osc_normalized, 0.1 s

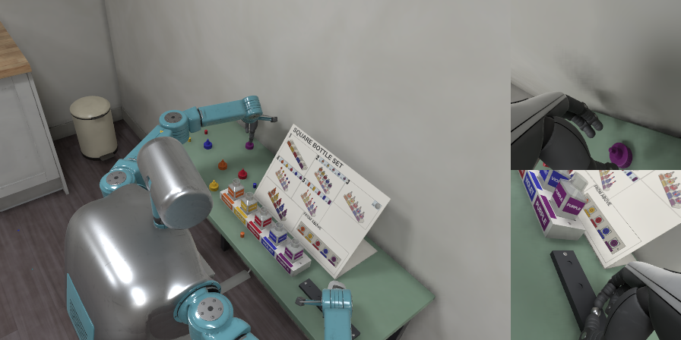R 458 -290 6, 0 1 -100, 87 50 0, 3, tips 18 33 105, 18 58 107, 7 43 72. L 698 431 65, 0 0 -100, -50 -86 1, 47, tips 15 -16 124, 23 -78 125, 6 -78 125. Base. Camera -148 -657 1092, 47 58 -66, 81 -59 6

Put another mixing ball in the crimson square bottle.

[0.000, 0.000, 0.000, 0.000, 0.000, 0.000, 0.99, 0.000, 0.000, 0.000, 0.000, -0.009, -0.002, 0.000, 0.000, -0.007, 0.000, 0.000, 0.000, 0.000, 0.000, 0.000, 0.02, 0.000, 0.000, 0.000, 0.000, 0.000, 0.000, 0.000, 0.000, 0.000, 0.000, 0.000, 0.000]
